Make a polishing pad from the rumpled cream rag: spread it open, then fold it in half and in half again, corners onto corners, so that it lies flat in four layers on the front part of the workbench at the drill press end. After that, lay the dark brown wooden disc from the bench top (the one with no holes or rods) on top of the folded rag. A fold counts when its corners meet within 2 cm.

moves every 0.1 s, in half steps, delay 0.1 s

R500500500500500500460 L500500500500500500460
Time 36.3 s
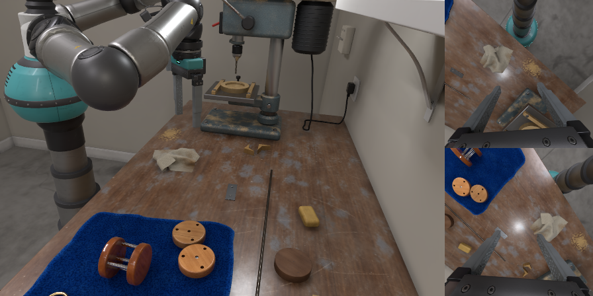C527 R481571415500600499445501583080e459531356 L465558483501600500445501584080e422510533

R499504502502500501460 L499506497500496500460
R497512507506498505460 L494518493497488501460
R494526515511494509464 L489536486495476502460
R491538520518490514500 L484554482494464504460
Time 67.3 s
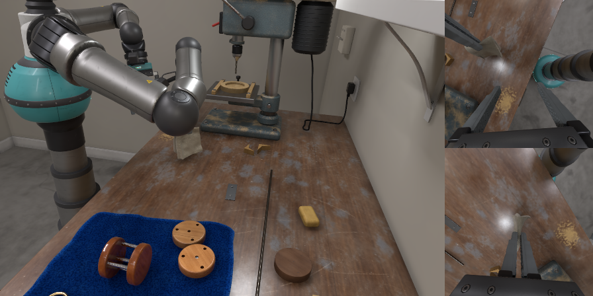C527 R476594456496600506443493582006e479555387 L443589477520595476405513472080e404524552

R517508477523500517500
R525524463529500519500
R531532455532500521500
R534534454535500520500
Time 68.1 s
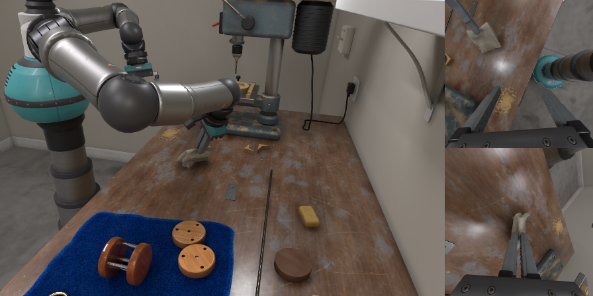C527 R486606441467582547454443568005e464542361 L443589477520595476405513472080e404524552

R518536473521500512500
R513532480517498510500
R509524484512498508500
R504516491506500505515
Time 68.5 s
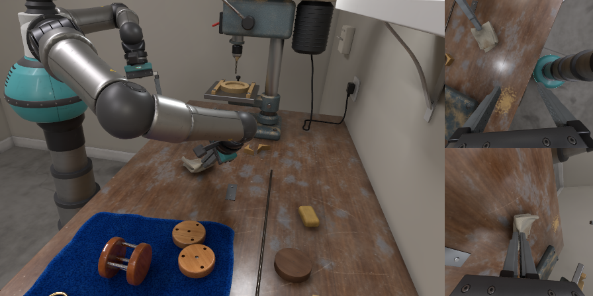C527 R490613436461571558459430559003e464546362 L443589477520595476405513472080e404524552

hold
R500502500
R500500500
hold
R500498500
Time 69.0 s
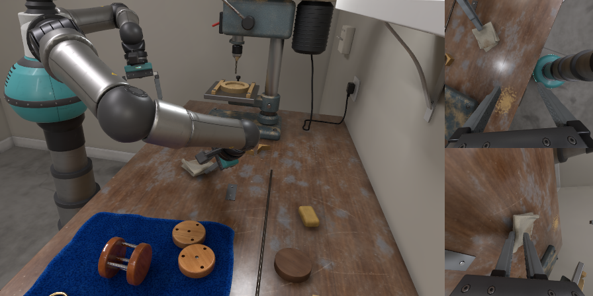C527 R490614435460571559460429558018e464546362 L443589477520595476405513472080e404524552

R500496500
R503492497
R506488492500500500526
R508482488495500496500
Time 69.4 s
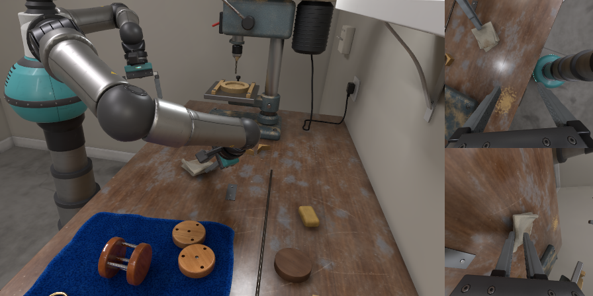C527 R491612435460571558460429558018e464546361 L443589477520595476405513472080e404524552

R509478491486500492500
R502478501474500484500
R494480513464498477500
R487484525454498471500
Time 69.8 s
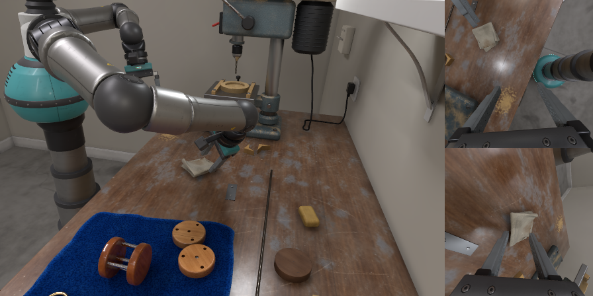C527 R491608434469584545452446569044e464541360 L443589477520595476405513472080e404524552

R483488534447500468500
R485492535448502468500 L500500500
R489492530454502471500
R493494521467502476500
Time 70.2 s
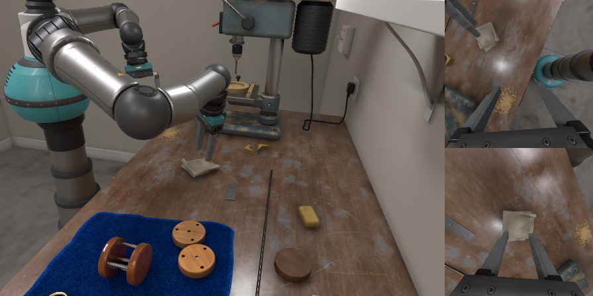C527 R488606440489598514444482581044e468548367 L443589477520595476405513472080e404524552

R496496514477502483500
R498498505488500492500
hold
hold
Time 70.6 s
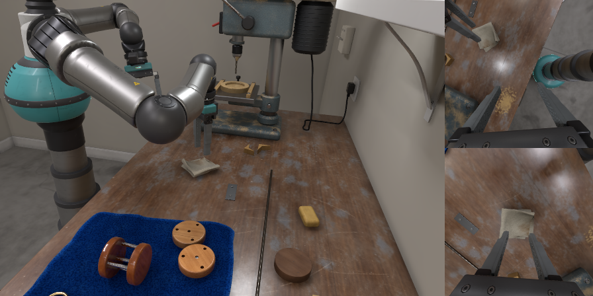C527 R488604443500600500444500583044e474555377 L443589477520595476405513472080e404524552

hold
hold
R501504503500492500495
R501506507500484500500
R501510512500470500495
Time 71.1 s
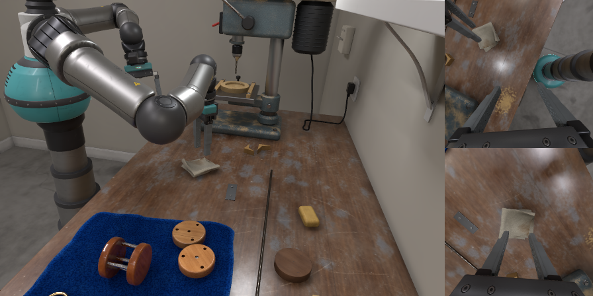C527 R488605444500600500439500579039e474555378 L443589477520595476405513472080e404524552

R502514514500458500495
R503516519500448500500
R504516521500442500495
R504518521500440500500
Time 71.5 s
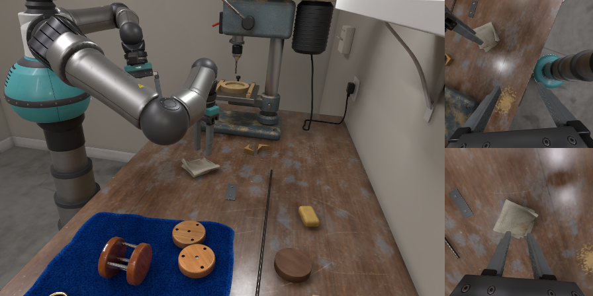C527 R489608447500600500415500552029e475557381 L443589477520595476405513472080e404524552

R504518521500442500495
R504518519500446500500
R503514517500452500500
R501510513500464500500e507498510
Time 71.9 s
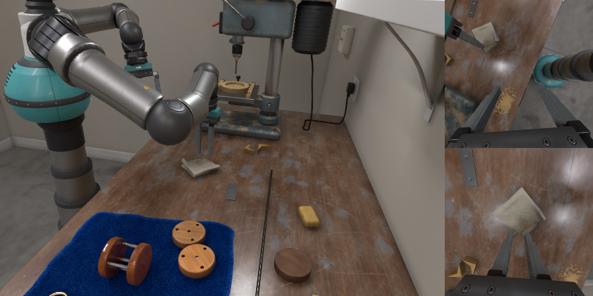C527 R489612452499600499401500514024e476559385 L443589477520595476405513472080e404524552

R500508509501476498500
R503504503501488498500
R502500501500496500500
R500500500
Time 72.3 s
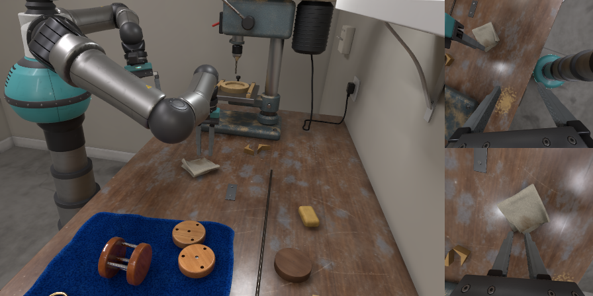C527 R490613453500600499400500503024e477559386 L443589477520595476405513472080e404524552

hold
R498502499
R496514500501500503500
R494526504
R495530502501500503500
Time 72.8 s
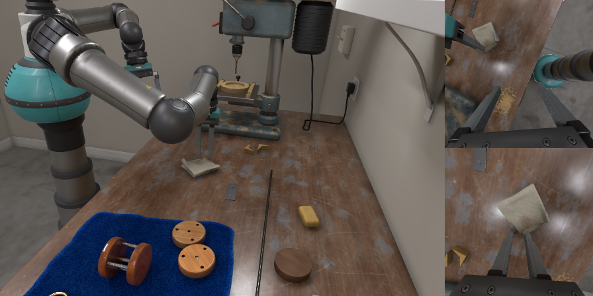C527 R489615453499600500400499503024e477560386 L443589477520595476405513472080e404524552

R497526501
R501520498
R500518500500502500497
R500514500500502500496
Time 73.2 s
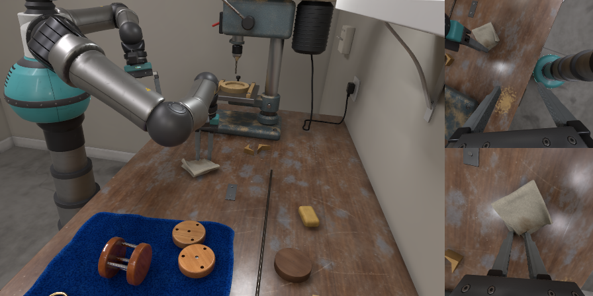C527 R488618453498600500400498503024e476561386 L443589476520595476405513472080e404524552

R500510500500500500495
R501508498500500500495
R501508498500500500495
R501508498500500500495
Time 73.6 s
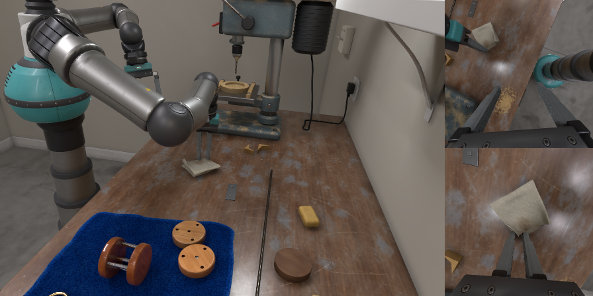C527 R488618453498600500400498503016e476561386 L443589477520595476405513472080e404524552

R501508498500500500496
R501508498500500500497
hold
R501506498498500499497
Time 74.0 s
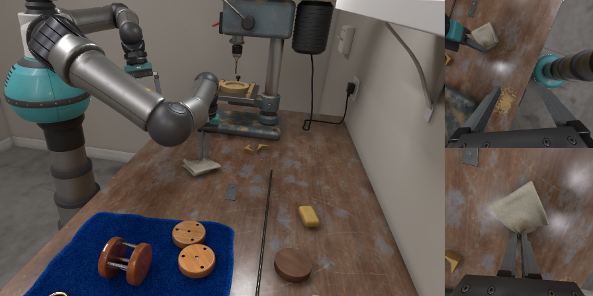C527 R488618453498600501400498503008e476561386 L443589477520595476405513472080e404524552

hold
R501508498500500500506
hold
R499508497500500500500
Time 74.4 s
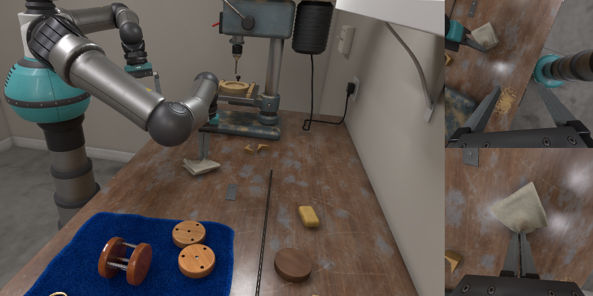C527 R489618453498600500400498503007e476561386 L443589477520595476405513472080e404524552

R498508499500500500497
hold
R501508498500500500505
hold
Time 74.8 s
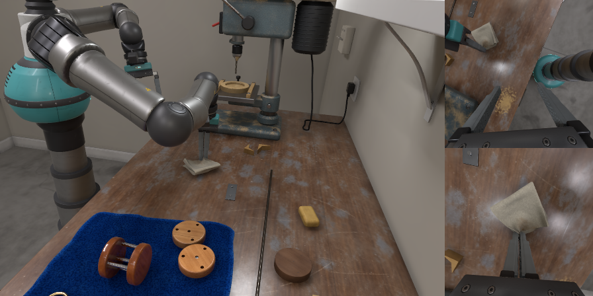C527 R488618453498600501400498503002e476561386 L443589477520595476405513472080e404524552

hold
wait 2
R498506499
R498504499498500499514
R498502499
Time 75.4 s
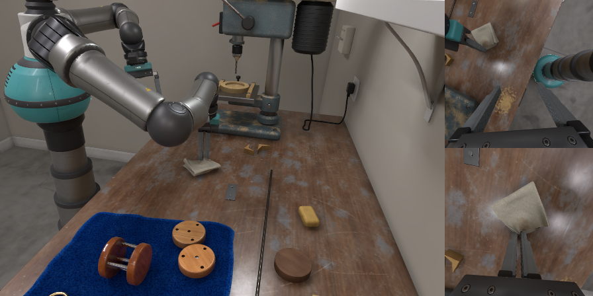C527 R489618453498600501400498503006e476561386 L443589477520595476405513472080e404524552

R498500499
R498498499
R498496499
R500490500
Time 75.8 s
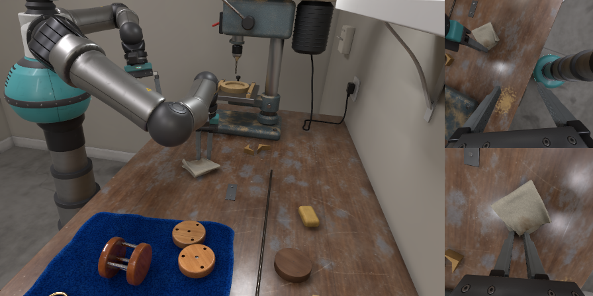C527 R488617453499600500400499503020e476561386 L443589477520595476405513472080e404524552

R501484498502502501524
R500476496500512500500
R496470489500526500500
R494472480500544500500
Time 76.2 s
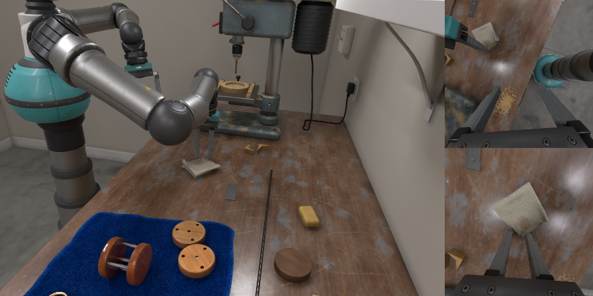C527 R488613453499600500400499509038e477559385 L443589477520595476405513472080e404524552

R492478473498560499500
R491484470498566499500
R491484470498568499500
R491484470500566500500
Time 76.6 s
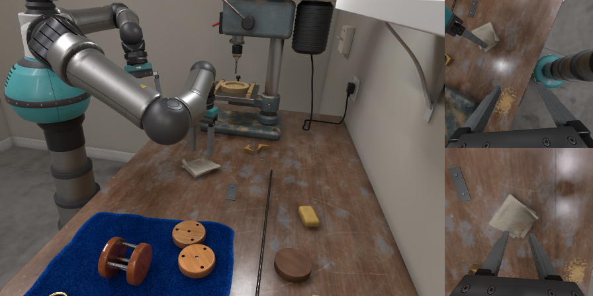C527 R487609447500600500414500550044e475556379 L443589477520595476405513472080e404524552

R492484473500564500500
R495488478498552499500
R496492485497534501500
R499496493499516502500
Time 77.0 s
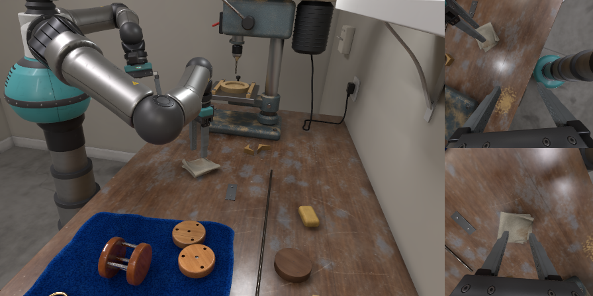C527 R485606441500600500442500581044e473554375 L443589477520595476405513472080e404524552

R499500497
R500500500500502500500
R500500500
hold
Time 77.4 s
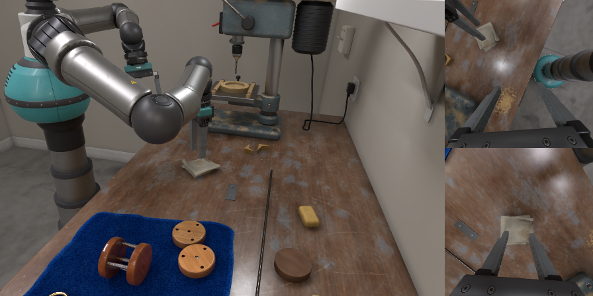C527 R485606441499600500446500584044e473553374 L443589477520595476405513472080e404524552

R500502500500498500495 L503502499500500500495
R498502499 L511506494496498498500
R496504498500500500495 L524512486490494498495
R493508497 L544520474484490497495
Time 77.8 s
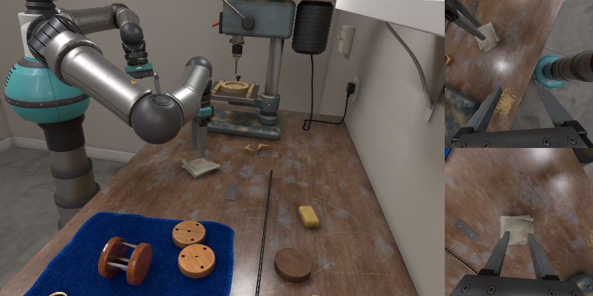C527 R485606441500600500445500584039e473553374 L444589476521595475405513472075e405525552

R492510494500500500495 L560528463477488497495
R490512493 L571534457473486497495
R490512493 L574536456471484496495e521552483
R489512495501498498500 L574536456472484494495e520552480
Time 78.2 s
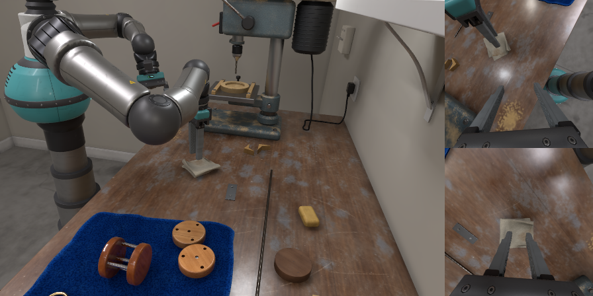C527 R483608439500600500445500584030e471553373 L458596468526588461409509460062e410537548

R489512495 L574536456472484494495e519556476
R490512493 L573534458474484495495
R492514494500500500497 L571532459476486494495
R493514497500500500497 L560528463483490495495
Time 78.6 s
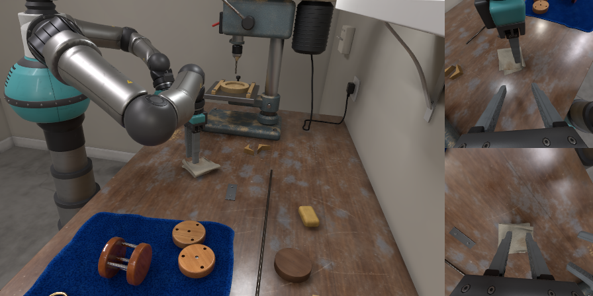C527 R481611438500600500445500583030e470553371 L474604459533579448414503449052e414548542

R495516498 L548526471488494497495
R497516497 L541524477492496499495
R499516497 L534522482496498498495
R500512500 L524516486498498499495
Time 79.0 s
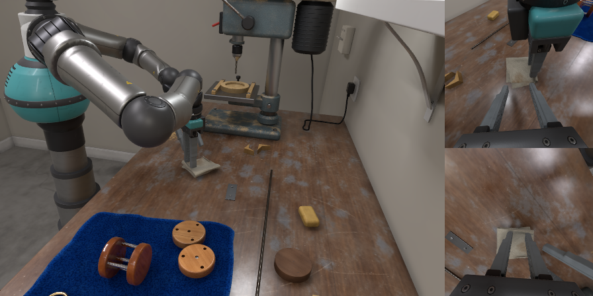C527 R480614438500600500445500583027e469553370 L483609453537574443416500446045e418553537

R499508502 L515512491500498500495
L509506495500500500495
L503502499500500500495
L500500500500500500495
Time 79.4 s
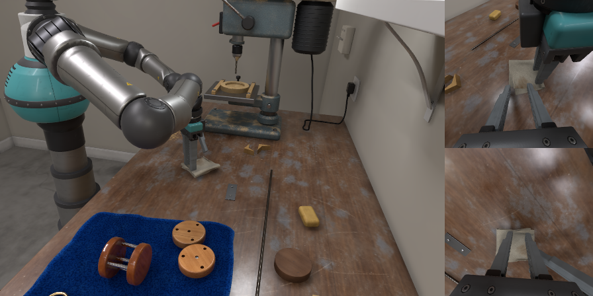C527 R480615438500600500445500583027e469554370 L487611451537573443417500445035e420555534

L499498502500500500495
L500500500500500500495
L500500500500500500495
L500500500500500500495
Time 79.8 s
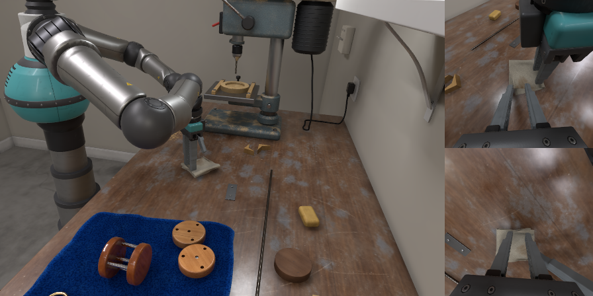C527 R480615438500600500445500583027e469554370 L487611451537573443417500445025e420555534

L500500500500500500495
L500500500500500500495
L500500500500500500495
L500500500500500500495
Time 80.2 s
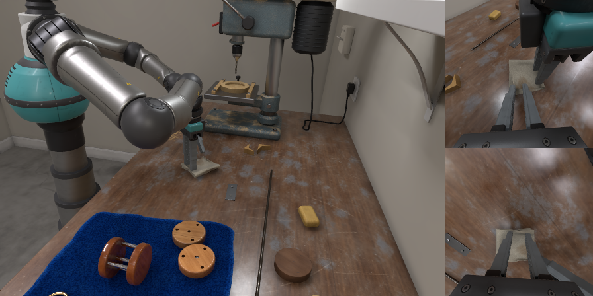C527 R480615438500600500445500583027e469554370 L487611451537573443416500445012e420555534

L500500500500500500496
L500500500500500500497
L500500500500500500497
hold
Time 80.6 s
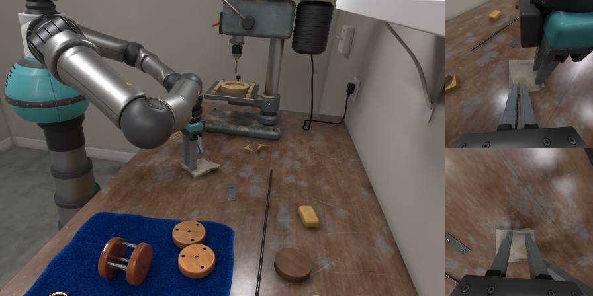C527 R480615438500600500445500583027e469554370 L487611451537573443416500445000e420555534

L501510498
L501524494499500497500
L501530494
L499528497500500500500
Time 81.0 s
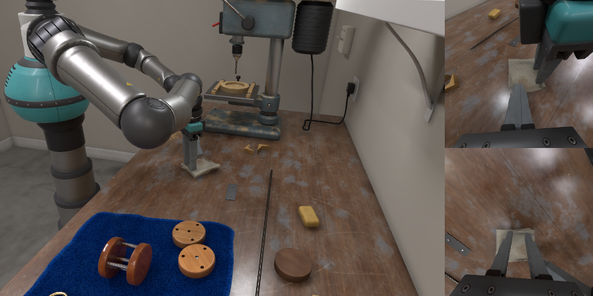C527 R480615438500600500445500583027e469554370 L487615451538573443416500445000e419558533

L500520500
L499516502
hold
L499512502
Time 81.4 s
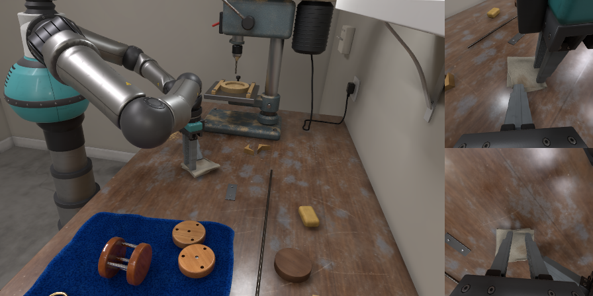C527 R479615438500600500445500583027e469554370 L487616450538572442416501445000e419559532

R501500498 L499510502
hold
L502508501
L504508502
L510508502
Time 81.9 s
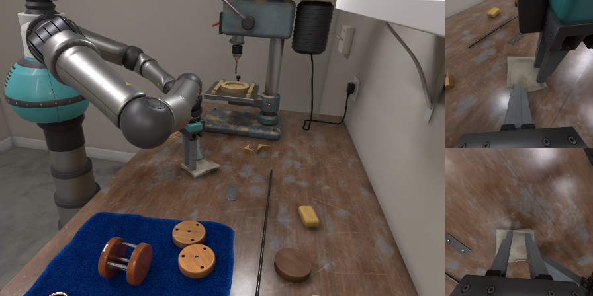C527 R479615438500600500445500583027e469554370 L488616450538572442416500445000e420558532

L513508501
L514508502
L514508502
L510506502
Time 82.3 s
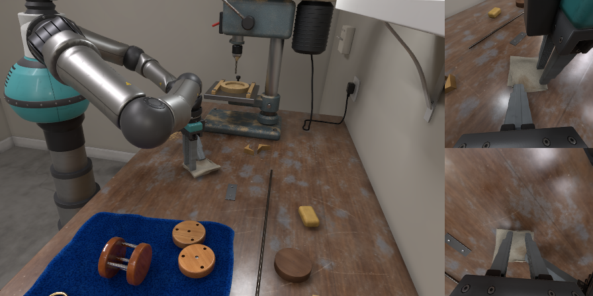C527 R479615438500600500445500583027e469554370 L490616450538572442416500445000e421558531

L508506501
hold
hold
L501508503
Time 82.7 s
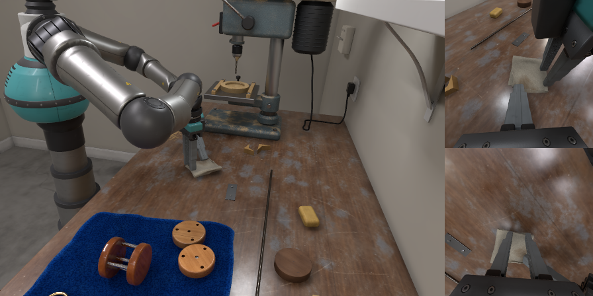C527 R479615438500600500445500583027e469554370 L492616450538572443416500445000e421558530

hold
R502500501500500500497
R502496501500500500509 L498502504
R500488500 L498496505
R501480498 L491484509504500502500
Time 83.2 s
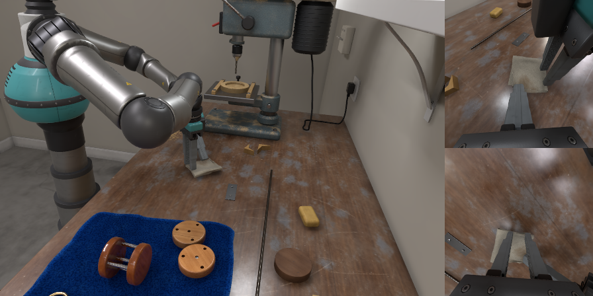C527 R480615438500600500445500583026e469554370 L491616451538573443416500445000e421558530

R504474495500502500500 L480470515506502501500
R510476493 L464462528511506500500
R515484491500504500500 L449460536514508502500
R517490486500506500500 L437460542520508504500
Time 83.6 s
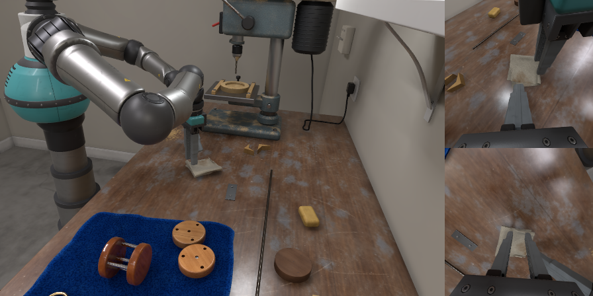C527 R481610437500600500446500584026e469551369 L486609455536576446415503447000e420554535

R520494485500508500500 L430460545522510505500
R521498483500508500500 L426460548524510504500
R521500483500508500500 L425460550524512504500
R521498483500508500500 L426460548524512504500e474440530
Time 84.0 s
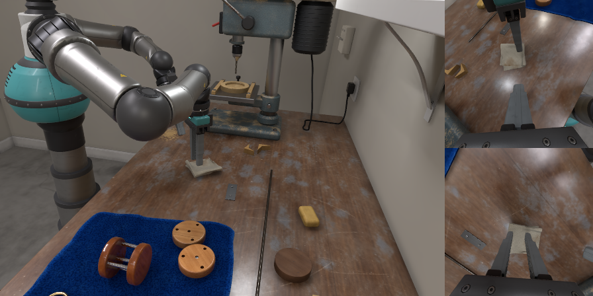C527 R486609433500600500451500587026e468548367 L469600466530586459411510455000e413540546

R521498483500508500500 L426460548522512505500e470438528
R520498485500506500500 L430464545522510505500e472450525
R517498486500506500500 L436466541520508504500e473454516
R514498489500504500500 L451472531516508503500e480464511
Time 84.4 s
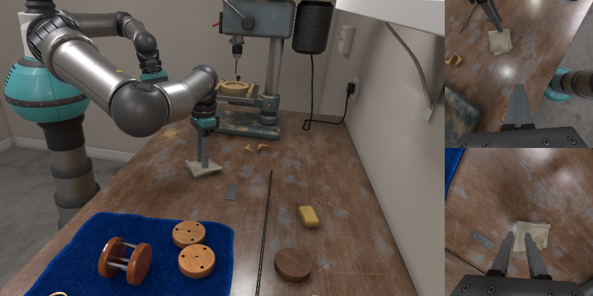C527 R490608430500600500456500590026e467545365 L454591476525592471408514463000e406529551

R510500493500502500500 L466484522512506503500
R505500498500502500500 L482492512
L494496504
R500500500
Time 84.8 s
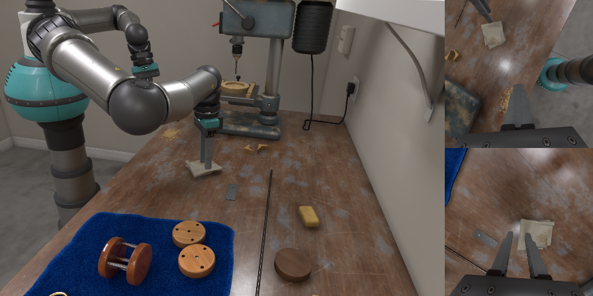C527 R491608429500600500457500590026e467545365 L449589479524594475407515466000e404526553

hold
L500500500
R500508500
R500520500500504500500
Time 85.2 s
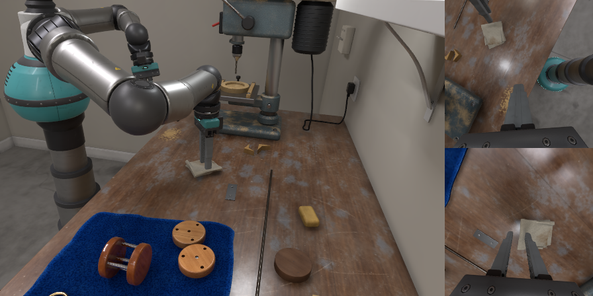C527 R491609429500600500457500590026e467545365 L449589479524594475407515467000e404526553

R500532500
R500540500500504500500
R501536498498504499500
R500524500
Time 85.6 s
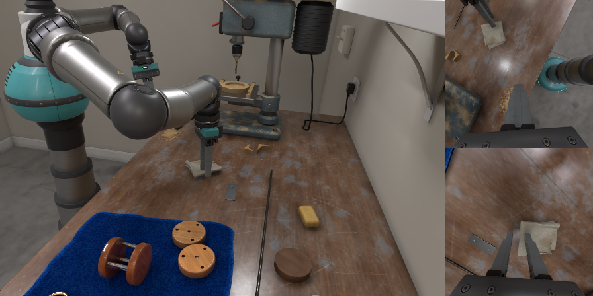C527 R491616429500600500460500592026e467548366 L449589479524594475407515467000e404526553

R500512500
hold
hold
R500502500500500500495
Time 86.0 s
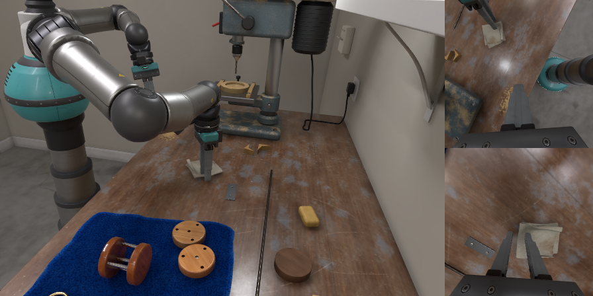C527 R491618429500600500460500592026e467548366 L449589479524594475407515467000e404526553

hold
R500502500500500500495
hold
R501502498500500500495
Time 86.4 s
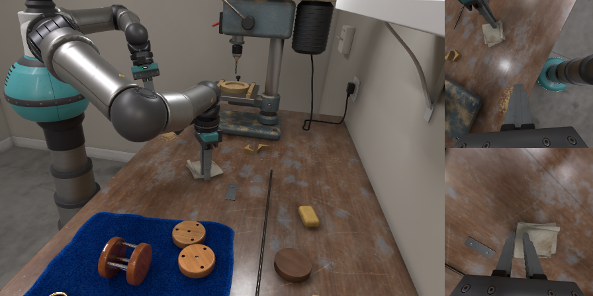C527 R491618429500600500460500592017e467548366 L449589479524594475407515467000e404526553

hold
R500502500500500500496
hold
R500502500500500500497
